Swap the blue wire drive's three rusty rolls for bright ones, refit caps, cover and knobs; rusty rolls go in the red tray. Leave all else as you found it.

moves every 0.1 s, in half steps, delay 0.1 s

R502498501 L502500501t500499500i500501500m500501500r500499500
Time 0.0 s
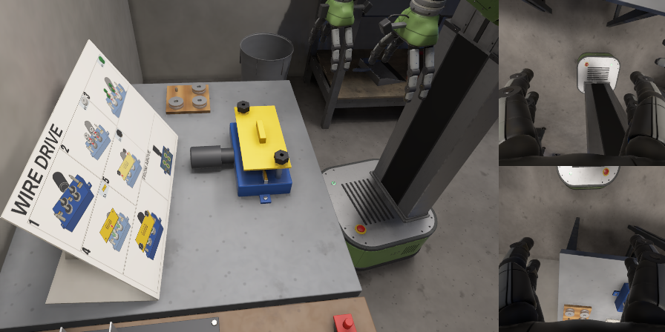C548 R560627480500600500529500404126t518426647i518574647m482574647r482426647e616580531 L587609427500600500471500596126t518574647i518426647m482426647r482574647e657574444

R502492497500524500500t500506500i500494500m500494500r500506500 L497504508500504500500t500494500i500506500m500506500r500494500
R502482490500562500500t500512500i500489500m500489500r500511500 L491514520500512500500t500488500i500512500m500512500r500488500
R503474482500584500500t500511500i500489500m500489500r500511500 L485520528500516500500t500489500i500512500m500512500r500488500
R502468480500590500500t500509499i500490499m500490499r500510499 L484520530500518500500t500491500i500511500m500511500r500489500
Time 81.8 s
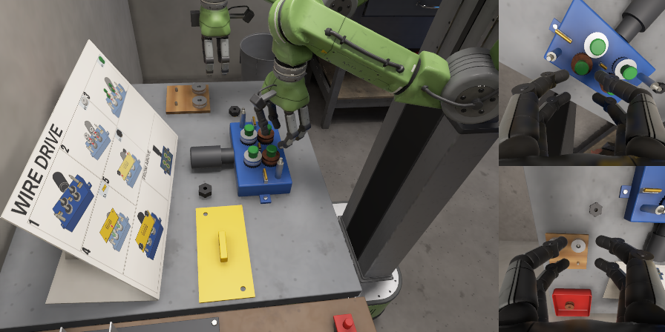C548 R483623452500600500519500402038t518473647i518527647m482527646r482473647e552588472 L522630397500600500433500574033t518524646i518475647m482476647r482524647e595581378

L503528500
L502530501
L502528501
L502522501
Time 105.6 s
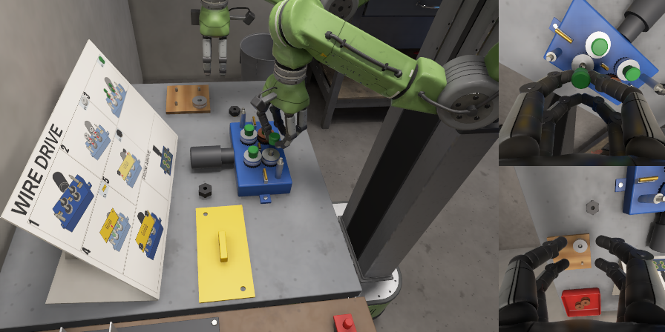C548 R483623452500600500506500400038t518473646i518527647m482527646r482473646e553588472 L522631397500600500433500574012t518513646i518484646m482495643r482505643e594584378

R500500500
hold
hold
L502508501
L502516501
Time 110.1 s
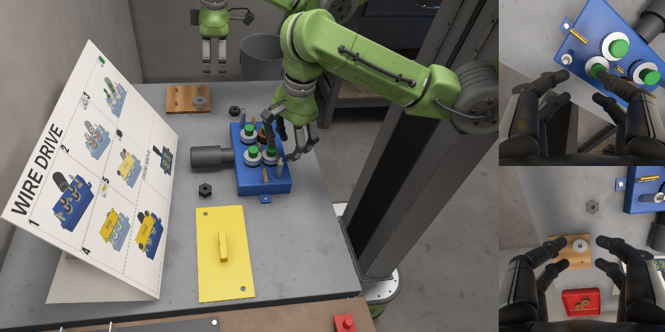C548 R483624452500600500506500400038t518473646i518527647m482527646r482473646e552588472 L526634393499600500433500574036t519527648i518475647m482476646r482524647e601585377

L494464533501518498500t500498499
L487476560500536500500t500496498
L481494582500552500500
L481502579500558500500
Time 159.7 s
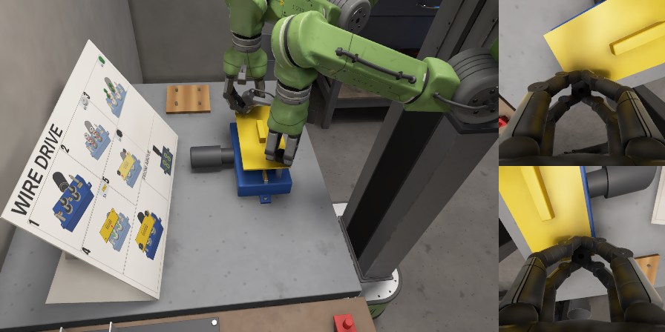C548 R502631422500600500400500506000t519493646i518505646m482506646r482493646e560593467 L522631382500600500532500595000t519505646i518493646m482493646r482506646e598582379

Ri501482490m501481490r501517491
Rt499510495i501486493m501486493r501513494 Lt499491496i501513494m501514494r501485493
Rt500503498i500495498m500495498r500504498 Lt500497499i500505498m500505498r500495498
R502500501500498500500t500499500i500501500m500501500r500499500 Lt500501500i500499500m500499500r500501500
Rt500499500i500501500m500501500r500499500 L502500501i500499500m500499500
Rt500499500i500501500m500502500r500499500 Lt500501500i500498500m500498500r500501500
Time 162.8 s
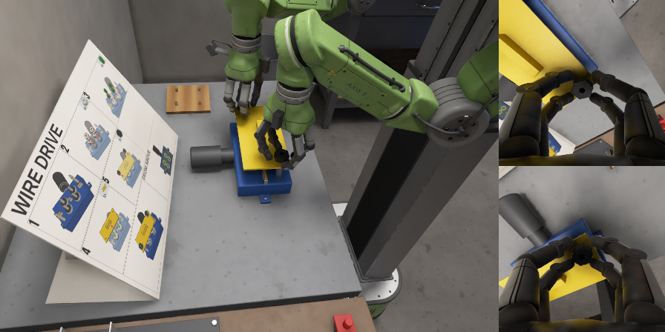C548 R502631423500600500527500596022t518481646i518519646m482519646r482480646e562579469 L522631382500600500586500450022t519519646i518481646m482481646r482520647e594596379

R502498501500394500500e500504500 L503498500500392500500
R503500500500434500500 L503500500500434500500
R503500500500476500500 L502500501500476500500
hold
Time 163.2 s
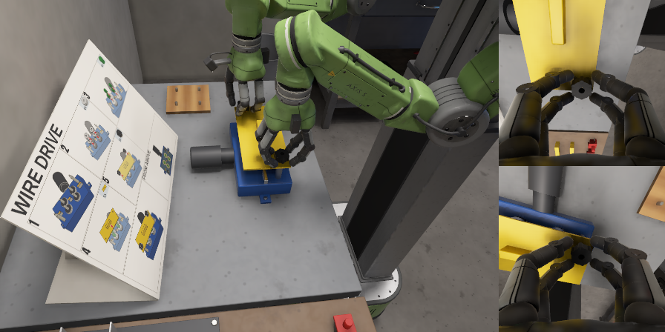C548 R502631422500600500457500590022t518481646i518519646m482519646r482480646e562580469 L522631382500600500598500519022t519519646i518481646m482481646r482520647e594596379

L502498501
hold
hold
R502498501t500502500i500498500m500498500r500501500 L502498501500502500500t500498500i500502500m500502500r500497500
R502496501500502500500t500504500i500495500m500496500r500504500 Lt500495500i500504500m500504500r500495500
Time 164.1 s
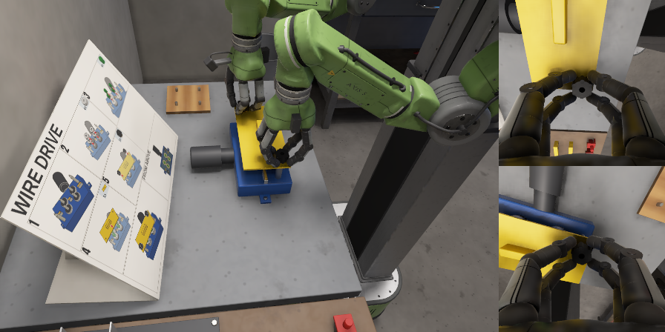C548 R502630422500600500462500593012t518486646i518514647m482515646r482484646e562579469 L522630382500600500599500513012t519513646i518485646m482485646r482514647e594595379

R503500502500612500500m500497500r500504500 L502500501500610500500i500501500m500501500r500498499
R502498501500614500500t500503499i500496498m500495498r500503499 L502500501500614500500t500495498i500507497m500507497r500491496
R502500501500614500500t500507497i500488495m500488495r500510496 L502500501502614501500t499490496i500514494m500515494r500484493
R502500501502616501500t500512494i500482491m500482491r500517492 L502498501502616501500t499488494i500518492m500519491r500481491
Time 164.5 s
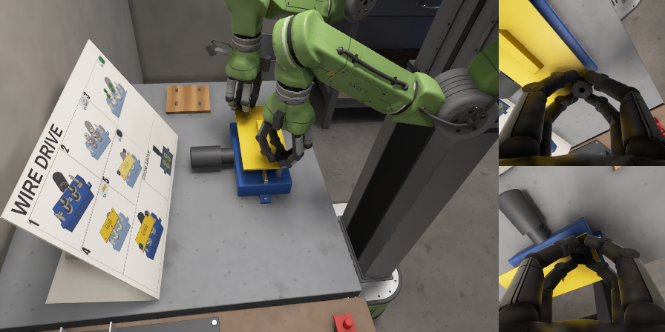C548 R502631423500600500542500591007t518488646i518511646m482512646r482487646e562583468 L522631382500600500577500436005t519510646i518489645m482489646r482511646e595592379

R502498501502616501500t500512494r500517492 L502498501499616502500m500514493
R502496501500614500500t500511495i500489495m500483492r500512495 L502496501499614502500t500495497i500511495m500508496r500487494
R500496500500614500500i500491497m500485493r500508497 L502496501500614500500t500497498i500509496m500505497r500489495
R500496500500616500500t499510496i500492497 L502496501500616500500t500498499i500508497m500504498r500490496
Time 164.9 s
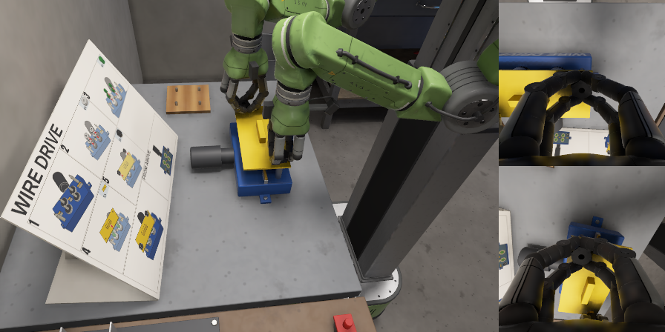C548 R502631423500600500597500526000t519492645i518504643m482508645r482494643e561588468 L522631382500600500500500400000t519506644i518491644m482495643r482508645e597588379

R502496501500616500500t499507497m500487494r500506498 L502496501500616500500r500491496
R500496500500614500500t499505498i500494498m500489496r500504499e498504499 L502496501500614500500t500497499i500509496m500506498r500490495e500490500
R499498502500614500500t499504498i500498499m500492497r500501500 L502496501499614502500
R500498503500616500500t499502499i501500500m500495498r500498501 L502498501500616503500i500508496m500505498r500491496
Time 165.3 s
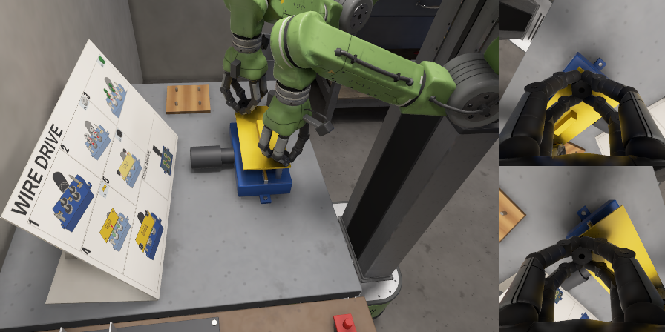C548 R502631423500600500582500443000t519492645i518505645m482509646r482494644e560591467 L522631382501600500424501435000t519506644i518491645m482494644r482508645e597584379

R500498503500616500500t499501499i500501500m500496498r500496501 L502498501500616500500t500498499i500507497m500504498r500492496e503494500
R502498501500614500500t499500500i500502501m500497499r500495502e497512498 L502498501500614500500t500499500i500506498m500503499r500493497e500504500
R500498503500616500500i500503501m500498499e500500500 L502498501500614500500i500505498m500502499r500494497e500504500
R500498503500616500500i500502501m500497499r500498501 L502498501500616500500t499500500i500504498m500501499r500495498
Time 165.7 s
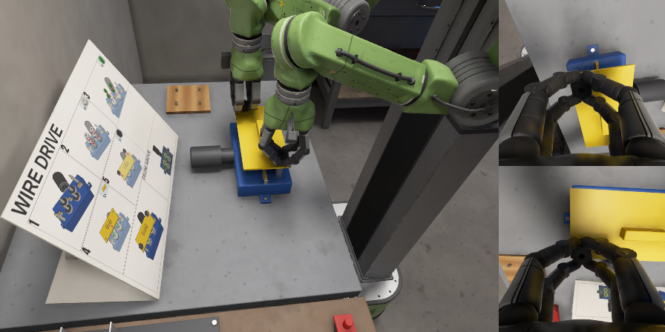C548 R502631422500600500509500400000t518490646i518507645m482509646r482490645e559594467 L522631382500600500401500517000t519507645i518491645m482494644r482508645e598583379

R502500501500614500500m500497499e498504499 L503498500500616500500i500503498m500500499r500496498e502500501
R500500500500614500500m500497499e500498500 L502498501500616500500t500501500i500502499m500499500r500497499e500506500
R502500501500616500500t500501500m500498499 L502498501500614500500
R502498501500616500500i500502501e498506499 L502498501500614500500t500498499i500506498m500503499r500493497e503498500
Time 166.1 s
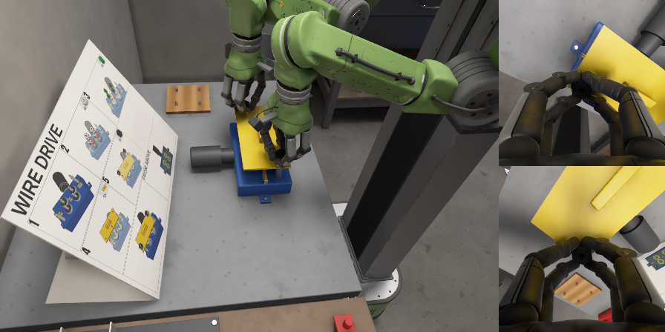C548 R502631423500600500429500429001t518490646i518508645m482509646r482489646e559594467 L522631382500600500450500586001t519507645i518490645m482493644r482508645e598583379

R502500501500614500500t500500499m500499500r500499500 L502498501500616500500t500496499i500508497m500506498r500491496
R500500503500606500500e498506499 L502498501500608500500t500496498i500509496m500507497r500490495e502500501
R502498501500568500500t500499500m500500499r500498500 L502498501502568501500i500508497
R502500501500524500500t500503500i500499500m500497499r500502499 Lt500499499i500506498m500503499r500493497
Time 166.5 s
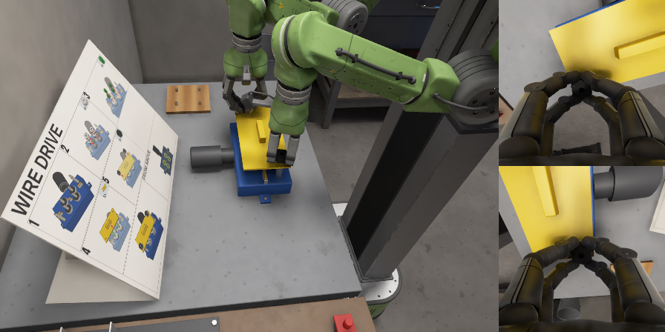C548 R502631423500600500400500501003t518489646i518508646m482510646r482489646e559596466 L522631382500600500527500596000t519506644i518491645m482494644r482508645e598582379

Rt500507498i500494498m500492497r500507497 L502498501500504500500t499501500i500503499m500499500r500496498
Ri500494497m500491496r500508497 Li500502500r500497499
Ri500496498m500493497r500505498 Li500502499
Rt500503499i500498499m500496499r500501500 Lt500499500m500501500
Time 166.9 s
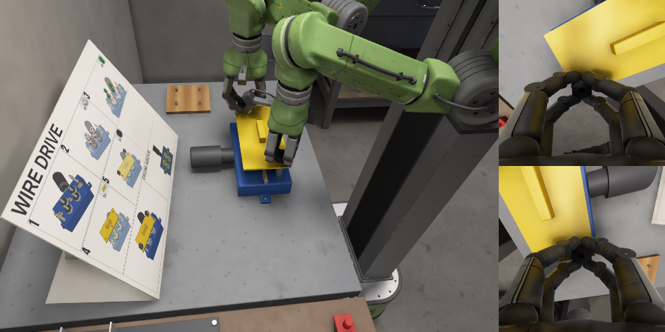C548 R502631423500600500400500506000t519491646i518506645m482508645r482492644e559596466 L522631382500600500532500595001t518507645i518491645m482493644r482509645e598582379

Rt500501500i500499500m500499500r500500501 L502498501500498500500i500501499m500501500r500499499
Rt500499500i500501500m500501500r500499500 Lt500501500i500499500m500499500r500501500
Rt500499500i500502500m500502500r500498500 Lt500502500i500499500
Rt500498500i500502500m500502500r500497500 Lt500503500i500498500m500498500r500502500
Rt500497500i500503500m500503500r500497500 Lt500503500i500497500m500497500r500503500
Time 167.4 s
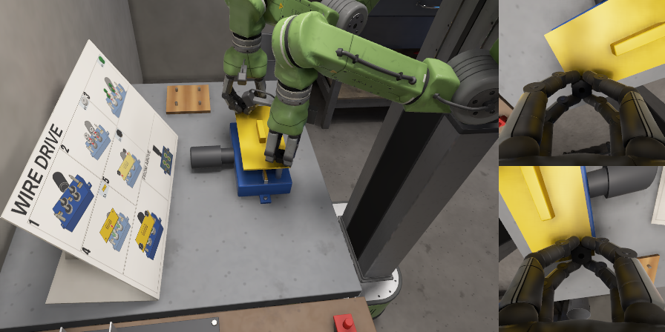C548 R502631423500600500400500506002t519490646i518508645m482509646r482491645e559596466 L522631382500600500531500595003t519509645i518490645m482492644r482510646e598582379

R502498501500492500500t500494500i500509500m500506500r500493500 L502498501500492500500t500506501i500493501m500493501r500507500
R503498502500450500500t500493500i500510501m500508500r500492501 L502498501500452500500t500507501m500490502r500507501
R503498502500408500500 L502500501500408500500t500506501i500495501m500492502r500506501
R502498501500390500500m500504501 L502500501500388500500t500504501
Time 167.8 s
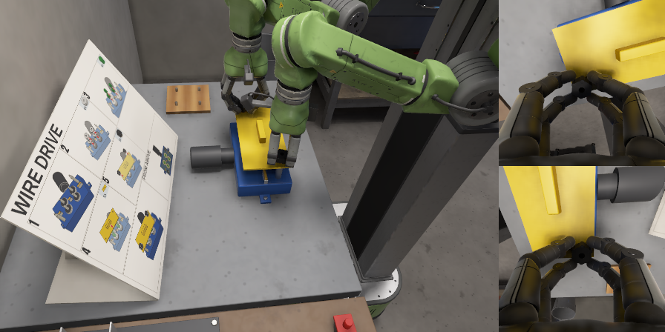C548 R502631423500600500402500480017t519483646i518516646m482516646r482484645e559595466 L522631382500600500506500600016t519515646i518484646m482484645r482516646e598583379

R502500501500386500500m500502501 L502498501500386500500
R502500501500384500500r500499501 L503498500500386500500i500499500
R500498500500384500500 L503500500498384499500t500501500r500501500
R502498501500386500500 L502500501498384499500
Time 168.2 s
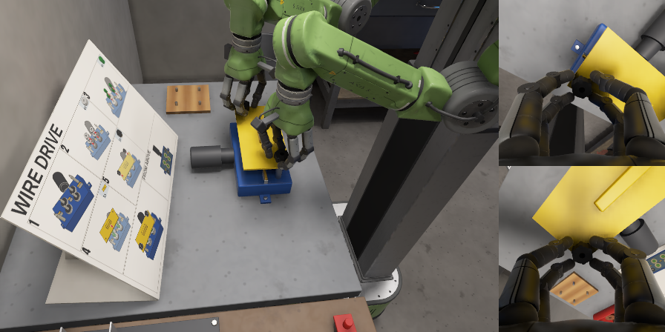C548 R502631423500600500452500412021t519481646i518518646m482519647r482481646e560592467 L522631382500600500428500569020t519518646i518482646m482482646r482518646e597588379

R502498501500386500500i500501500 L500498503500386500500
R502500501499386502500e502492501 L502498501500386500500e497504500
R502500501500386500500e503502502 L502500501500386500500e500494500
R503498500500384500500 L502500501500384500500
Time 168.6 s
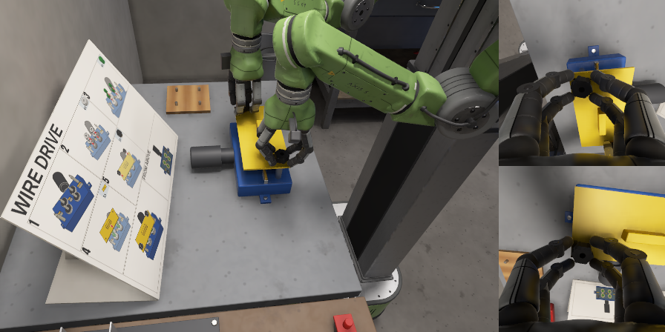C548 R502631423500600500536500407022t519481646i518519646m482519647r482481647e561589468 L522631382500600500401500489021t519519646i518482646m482482646r482519646e596591379

R503498500500384500500e502494501 L502500501500384500500e498504499
R502500501500386500500e500500500 L503498500500386500500e500496500
R502498501500386500500e500504500 L503500500500386500500e500496500
R502498501500384500500e500504500 L502500501500384500500e500500500
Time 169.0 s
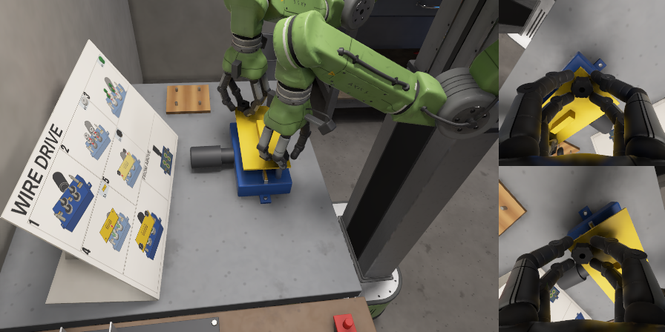C548 R502631423500600500594500467022t519481646i518519646m482519647r482481647e561588468 L522631382500600500444500417021t519519646i518482646m482482646r482519646e596591379

R502498501500384500500e500504500 L502498501500386500500e500500500
R502500501500386500500 L502498501500386500500e500500500
R502500501500386500500e503492502 L502500501500384500500e500500500
R503498500500384500500e502500501 L502500501500384500500e500500500
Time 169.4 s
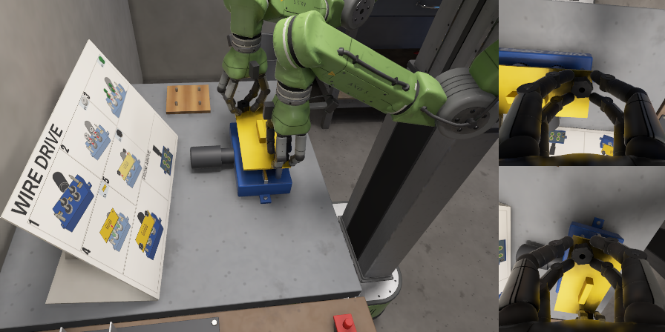C548 R502631423500600500586499551022t519481646i518519646m482519647r482481647e561588468 L522631382500600500528500404021t519519646i518482646m482482646r482519646e596591379

R503498500499384502500e500506500 L502500501500384500500e500500500
R502498501499386502500e502506501 L502498501500386500500e500500500
R502500501500386500500e502506501 L502498501500386500500e500502500
R502500501500384500500 L503498500500384500500e500502500
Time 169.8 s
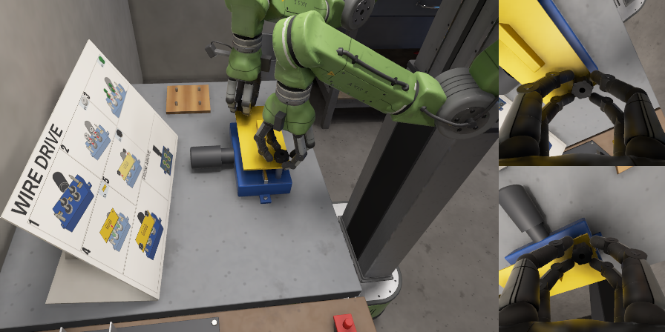C548 R502631423500600500516500599022t519481646i518519646m482519647r482481647e561588468 L522631382500600500591500459021t519519646i518482646m482482646r482519646e596591379

R502498501500392500500e503492502 L503498500500392500500e500502500
R502498501500434500500 L502498501499434502500
L502500501499478502500
R502498501500496500500
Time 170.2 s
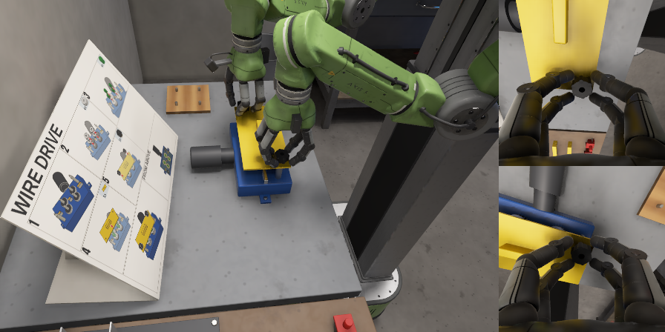C548 R502631423500600500455500590022t519481646i518519646m482519647r482481647e561587468 L522631382500600500598500520021t519519646i518482646m482482646r482519646e595592379

hold
hold
R503500502500502500500t500502500i500498500m500497500r500503500 Lt500498500i500502500m500502500r500498500
Rt500504500i500496500m500495500r500505500 L503498502t500496500i500504500m500504500r500495500
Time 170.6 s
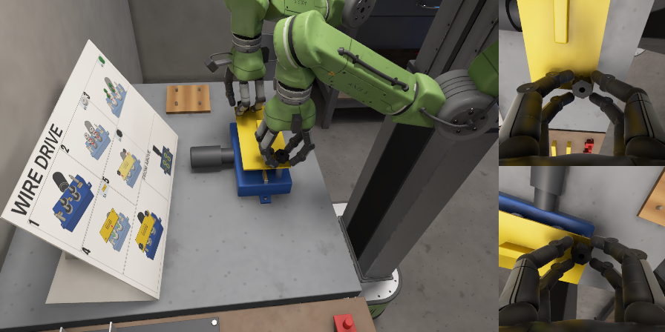C548 R502631423500600500455500589022t519481646i518519646m482519647r482481647e561587468 L522631382500600500598500520021t519519646i518482646m482482646r482519646e596592379

Rm500495500r500505500
R503498500500510500500t500504500i500496500m500495500r500505500 L502498501500508500500t500496500i500504500m500504500r500495500e503492500
R503500500500550500500t500504500i500496500m500496500r500504500 L502500501500550500500t500496500i500504500m500504500r500495500
R502500501500592500500t500501500i500498500m500499500r500501500 L502500501500592500500t500499500i500501500m500501500r500499500
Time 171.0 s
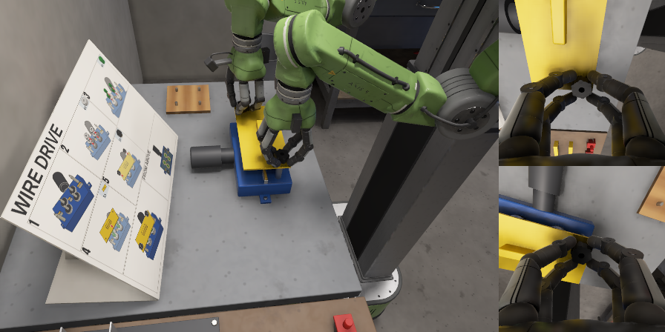C548 R502631423500600500463500593013t519486646i518515646m482513647r482487647e561587468 L522631382500600500599500513012t519514646i518486646m482486646r482514647e596591379

R502500501500610500500t500503499i500494498m500493498r500506498 L502500501500610500500t500496499i500507498m500507498r500493498
R502500501500614500500t500508496i500488495m500486494r500513494 L502498501500614500500t500491496i500514494m500514494r500485493
R500498500500616500500t500513494i500482492m500480490r500519491e498508499 L502498501500616500500t500487494i500519491m500519491r500480490e503492500
R500498500500616500500 L502498501500616500500i500517492r500482491
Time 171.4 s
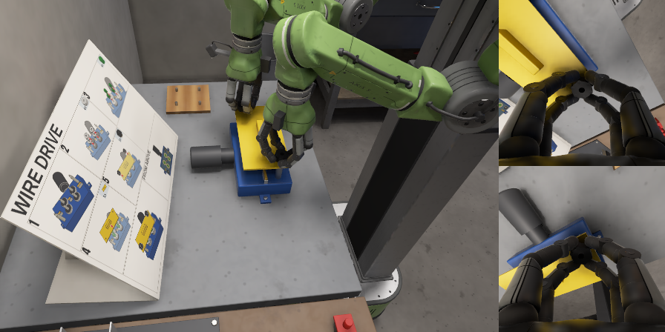C548 R502631423500600500543500590004t519489645i518510645m482508646r482493645e560591467 L522631382500600500577500436001t519508644i518491645m482493644r482508645e597588379

R500496500502614501500t499510496i500488495m500484492r500512495 L502498501500616500500t500493497i500515493m500513494r500484492
R499496502502614501500i500489495r500510496 L502496501500614500500t500494498m500511495
R499496502499616502500 L502496501500614500500r500485493
R500496503499616502500t499509496i500490495m500485493r500509496 L502498501500616500500t499496498i500513494m500510496r500486494
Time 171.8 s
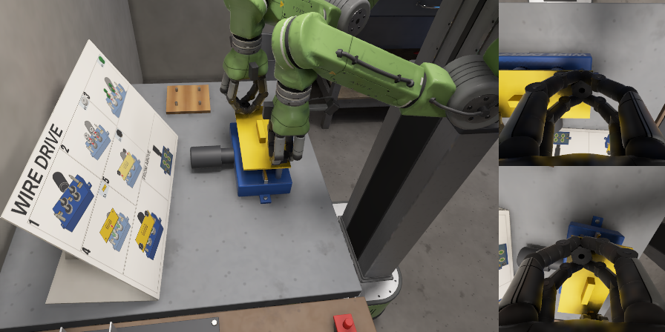C548 R502631422500600500597499526000t519491645i518507644m482507645r482496644e560593467 L522631382500600500500500400000t519505644i518492645m482495643r482508645e597585379

R500496503500616500500t499507497i500492496m500487494r500506497 L502498501499616502500t499497499i500511495m500508497r500488495e503496500
R500496503500614500500t499506498i500494498m500489495r500505498 L502496501499614502500t499499499i500508496m500505498r500491496
R500496503500614500500t499505498i500496499m500491496r500503499 L503496502500614500500t500501500i500506498m500503499r500493497e500502500
R500498503500616500500t499504498i500497499m500492496r500502499 L502498501500616500500t500501500i500504498m500502499r500495497e497506500
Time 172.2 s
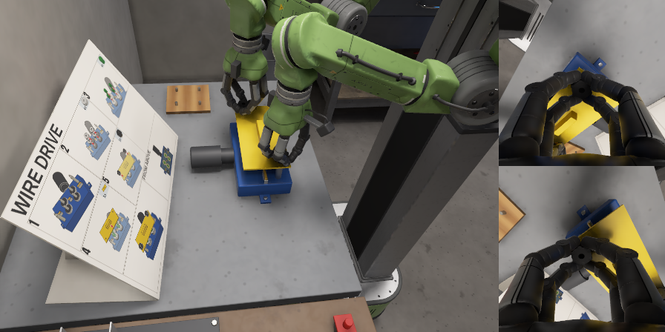C548 R502631422500600500582500443001t519491645i518507645m482508645r482495644e559597466 L522631382500600500424500435000t518506644i518492645m482494644r482508645e598582379

R500498503500616500500t499503498i500498499m500494497r501500500 L502498501500616500500t500501501i500503499m500501500r500495498
R502498504500616500500t499502499i500499500m500495498r500498501 L502498501500616500500t500499500i500506498m500503499r500493497
R503498502500614500500t499501499m500496498r500497501 L502498501500614500500t500498499i500508497m500505498r500491496
R502498501500614500500t500503499i500497499m500493497r500499500 L502498501499614502500t500499499i500507497m500504498r500492497
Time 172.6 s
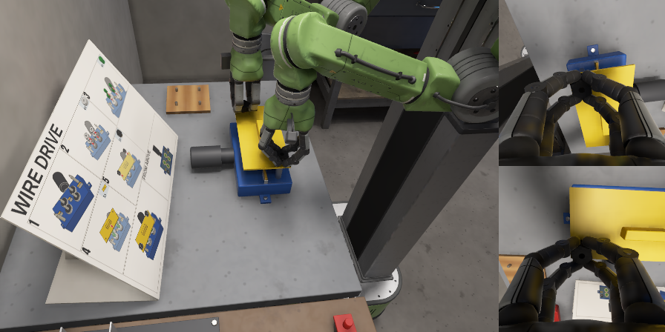C548 R502631422500600500508500400002t519491645i518509645m482508646r482494645e559597466 L522631382501600500402501517000t519507644i518491645m482494645r482509645e598581379

R503498502500614500500e508468506 L503498502499616502500t500501500i500505498m500502499r500494498e498520499
R503498502500616500500t500505498i500496498m500492497r500502499 L502498501500616500500i500504498r500495498e496534499
R503498502497616500500e502498501 L502498501500616500500i500504498r500494497e497514500
R503498502499616502500t499503498i500497498m500494497r500501500 L502498501500616500500t500499499i500506497m500504498r500493497
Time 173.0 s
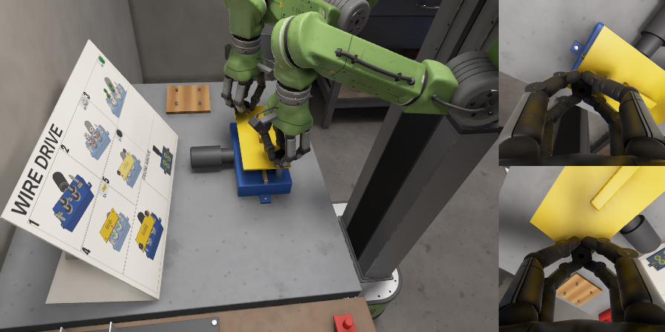C548 R502631423500600500429500429001t519491645i518508645m482507645r482494645e559594467 L522631382500600500449500586000t519507644i518491645m482493644r482509645e598583379

R502498501500616500500t499503499i500497499e498504499 L502498501500616500500t500497499i500507497m500505498r500492496e503490500
R502498501500608500500i500498499m500495497r500499500e498498499 L502498501500608500500i500509496m500506497r500490496e502498501
R504498501500566500500t499505498i500496498m500493497r500503499e505484503 L502498501500566500500t500495498i500511495m500508496r500488494e500504500
R503498500499524502500 L502498501500524500500i500510496r500488495
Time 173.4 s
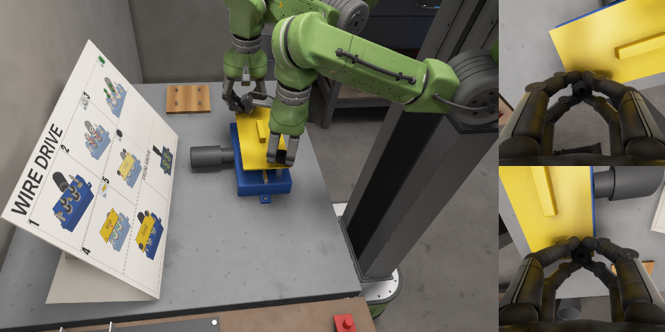C548 R502631423500600500400500502002t519490645i518509645m482507645r482493645e559595466 L522631382500600499527501596000t519507644i518492645m482494644r482508645e598582379

Rm500494497r500502499 Lt500498499i500507497m500504498r500492496
Rt500503498i500497499r500501500 Lt499500500i500504498m500502499r500494497
R502498501500498500500t500502499i500498499m500496498 Li500504498r500495498
Rt500501500i500499500m500498500r500501500 Lt500499500i500502500m500501500r500498500
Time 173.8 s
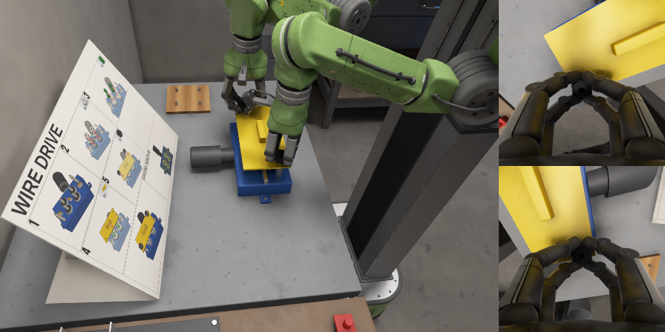C548 R502631423500600500400500506002t519491645i518509645m482507645r482494645e560593467 L522631382500600499532501595000t519507644i518492645m482494644r482508645e598583379

R503498500500498500500t499500500i500501500m500501500r500499500 L502498501500498500500t501500500i500501500m500501500r500501500
Rt500499500m500501500 Lt501501500i500499500m500499500
Rt500498500i500502500m500502500r500498500 Lt500502499i500498499m500499499r500502499
Rt500497500i500502500m500502500r500497500 Lt500503500i500497500m500498500r500502500
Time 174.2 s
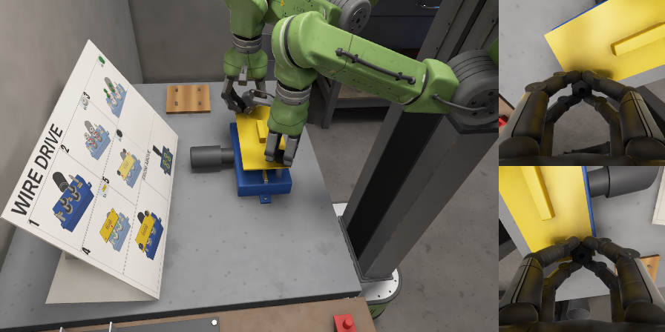C548 R502631423500600500400500505004t519490645i518510645m482509646r482493645e560593467 L522631382500600499531500595001t519508644i518491645m482493644r482510646e598582379

R502498501500492500500t500494500i500507500m500508500r500491501 L502498501502492501500t500506500i500494500m500493500r500507500
R502498501500452500500t500494500i500510501m500509500r500487501 L502498501502452501500t500507502i500492501m500490502r500507501
R502498501500408500500t500495501i500510502r500487502 L502500501500408500500t499507502m500488502r500506501
R502500501500390500500i500504501m500504501r500494501 L503500500498388499500t499505502i500496501m500493502r500504501
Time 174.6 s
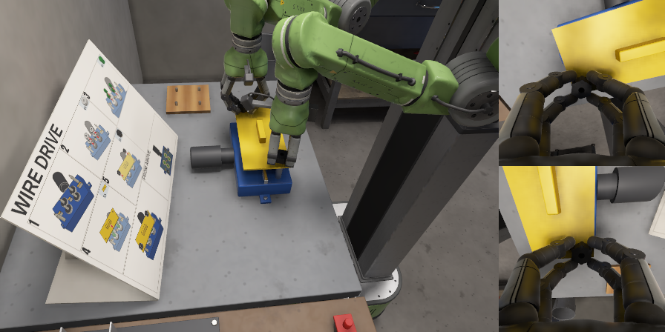C548 R502631423500600500402500480018t519483646i518517645m482516646r482484646e560592467 L522631382500600500506500600014t519514645i518484646m482485645r482516646e598583379

R502500501500386500500i500500501r500499501 L502498501500386500500m500497501
R502500501500384500500 L502498501500386500500
R502498501500384500500 L502500501500384500500t500501500m500501500
R502498501500386500500 L502500501500384500500
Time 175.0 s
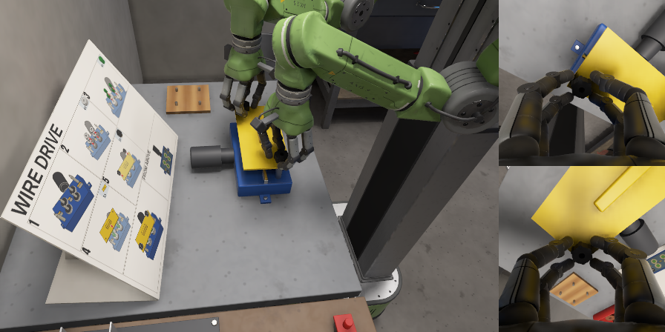C548 R502631423500600500452500412022t519482646i518519647m482519647r482481647e561589468 L522631382500600500428500569020t518518647i518482646m482480646r482519646e597588379

R502500501500386500500e502492501 L502500501500386500500e496512499
R503500500500384500500e500502500 L502500501500386500500e497502500
R503498500500386500500 L502498501500386500500
R502498501500386500500e500494500 L503498500500384500500e497502500
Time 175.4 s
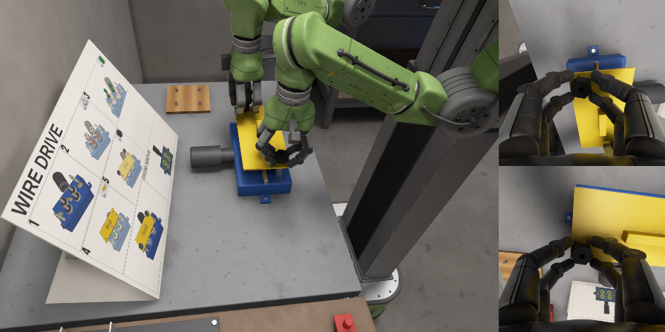C548 R502631423500600500536500407021t519482646i518519647m482519647r482481647e561587468 L522631382500600500401500490021t518519646i518482646m482481646r482519646e596591379

R502498501500384500500e500500500 L502500501500384500500e500496500
R502498501499384502500e500504500 L503500502500386500500e500496500
R503500502500386500500e502506501 L503500502501386498500e500498500
R503500502500386500500e500506500 L502498501500384500500e500498500
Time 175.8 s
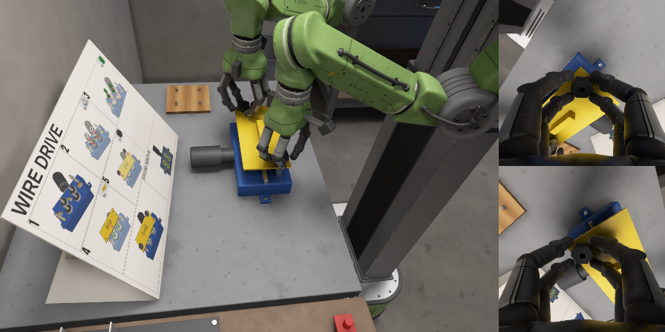C548 R502631423500600500595500468021t519482646i518519647m482519647r482481647e561587468 L522631383500600500444500417021t518519646i518482646m482481646r482519646e596591379

R502498501500384500500e500506500 L502498501500384500500e500500500
R500498500500384500500 L502498501500384500500e500504500
R501498498500386500500e500492500 L502500501500386500500e500502500
R503498500499386502500e500500500 L502500501500386500500e500500500
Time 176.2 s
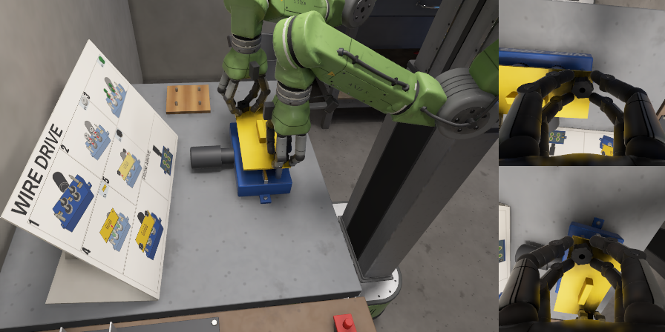C548 R502631423500600500586500551021t519482646i518519647m482519647r482481647e561587468 L522631383500600500528500404021t518519646i518482646m482481646r482519646e596591379

R503500502499384502500e503506502 L503500500500384500500e502500501
R503500502500384500500e502506501 L503498500500384500500e502500501
R502498501500386500500e498506499 L502498501500386500500e502498501
R500498500500386500500 L502498501500386500500
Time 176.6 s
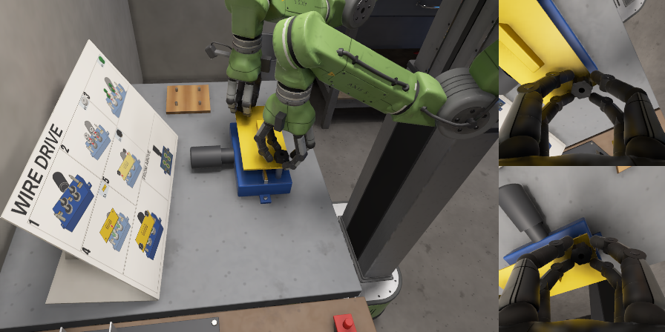C548 R502631423500600500516500599021t519482646i518519647m482519647r482481647e561587468 L522631382500600500591500460021t518519646i518482646m482481646r482519646e596591379

R502500501500392500500e500494500 L502498501499392502500e500504500
R502500501500432500500 L502500501499432502500
hold
hold
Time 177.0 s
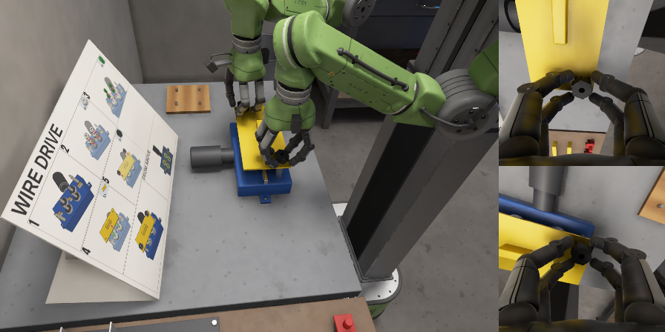C548 R502631423500600500455500589021t519482646i518519647m482519647r482481647e561587468 L522631382500600499598500521021t518519646i518482646m482481646r482519646e596592379

R503498502500500500500 L502498501
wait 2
Rt500502500i500497500m500497500r500503500 Lt500498500i500502500m500502500r500498500
R501500498499502502500t500505500i500495500m500495500r500505500 Lt500495500i500504500m500504500r500495500
Ri500495500m500495500r500505500 Li500504500m500504500
R502498501500508500500t500505500i500495500m500494500r500505500 L503498500500508500500t500495500i500504500m500504500r500495500e503492500
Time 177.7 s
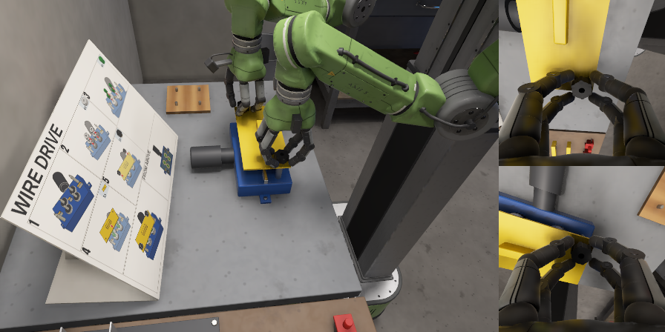C548 R502631423500600500455500590017t519484646i518517647m482517647r482483647e561587468 L522631382500600500598500520017t518517646i518483646m482483646r482517646e596592379

R502498501500548500500t500502500i500496499m500496499r500504499 L503498500500550500500t500496500i500505500m500504500r500496500
R502498501500592500500t500506498i500490496m500490496r500510496 L502500501500592500500t500498499i500503499m500503499r500497499
R502500501500612500500t500511496i500484493m500484493r500517493 L502500501500610500500t500494497i500510496m500510496r500490496
R502498501500614500500t500513494i500481491m500481491r500520491 L502500501500614500500t500489495i500516493m500517493r500483493
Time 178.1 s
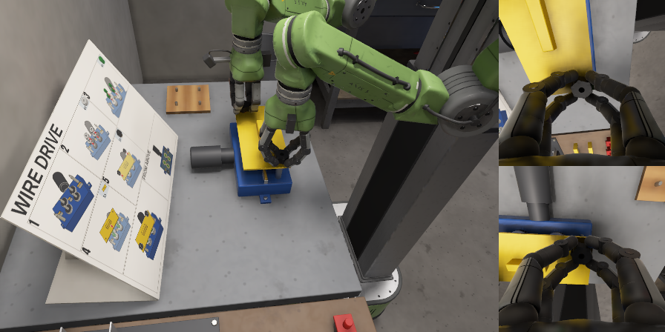C548 R502631423500600500490500599007t519488646i518511646m482511646r482488646e561588468 L522631382500600500599500484008t518512646i518488646m482487646r482512646e596589379

R500498500500614500500i500486493r500515493 L502500501500616500500t500487494i500518491m500519491r500481491
R500496500500616500500t499508496i500493497m500487494r500508496 L502498501500616500500t500491496i500515493m500515493
R502496501500616500500t499506498i500496499m500490496r500505498 L502496501500616500500i500513494m500511495r500486493
R500496500500616500500t499504499i500498500m500491497r500503499 L502496501500616500500t500495498i500511495m500509496r500488494
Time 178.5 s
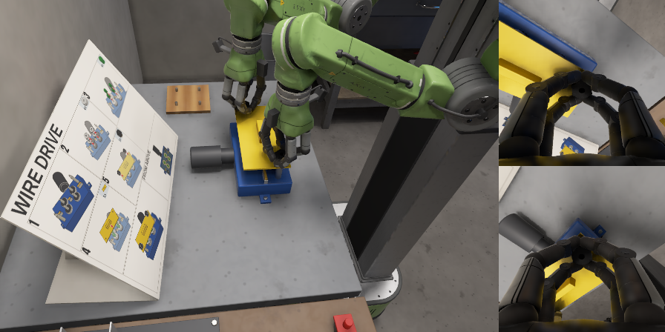C548 R502632423500600500569500572000t519492645i518504643m482508645r482495644e560592467 L522631382500600500552500414000t519506644i518493644m482494643r482508645e597586379

R502498501500614500500m500492497r500502499 L502496501500614500500m500508496
R502498501500614500500t499502499i500499500m500494498r500501500 L502496501500614500500t499496499i500510496m500507497r500490496e502496501
R502498501500616500500t499501499i500501500m500496498r500499500 L502498501500616500500t499497499i500509496m500506497r500491496
R502498501500616500500t499500499i500503501m500498499r500498501 L502496501500616500500t499498499i500507497m500505498r500492497e502502501
